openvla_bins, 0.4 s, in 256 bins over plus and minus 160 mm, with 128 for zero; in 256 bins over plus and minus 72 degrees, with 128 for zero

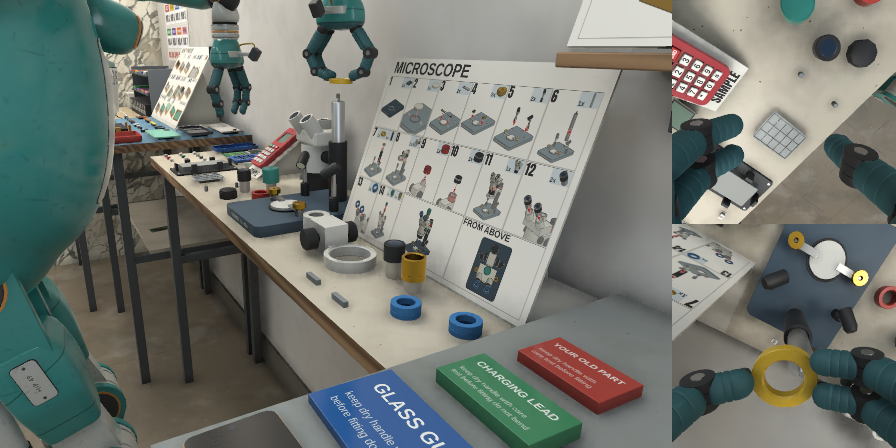R 8 -257 967, 0 96 29, -86 -15 49, 33, tips 0 -27 130, 12 23 131, -12 25 131. L -239 -259 1210, 0 95 31, -41 28 -87, 54, tips 0 36 146, 12 -35 146, -12 -35 147. Base. Camera 305, 0 -95 -31

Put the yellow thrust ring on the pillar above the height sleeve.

126 127 149 128 128 128 37 128 128 128 128 128 128 128 128 128 128 128 128 128 128 128 109 128 128 128 128 128 128 128 128 128 128 128 128
